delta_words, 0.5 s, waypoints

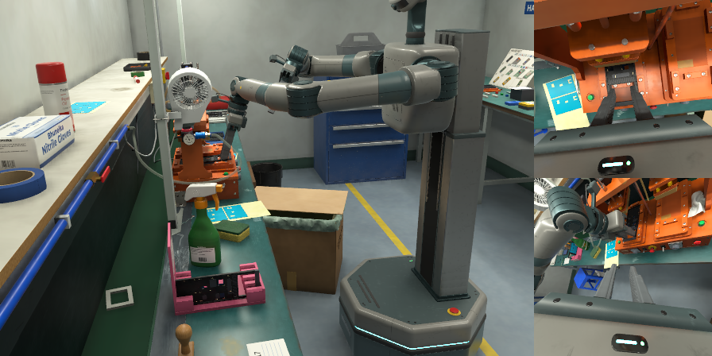R 8 354 1809, -43 67 -61, -10 64 76, 30. L -175 503 1684, -31 95 -5, -13 0 99, 35. Base. Camera 632, -1 33 94, 100 3 0

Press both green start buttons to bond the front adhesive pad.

R right 0 L right 37 up 26 away 6 tipaway 0 open 7 B500500500
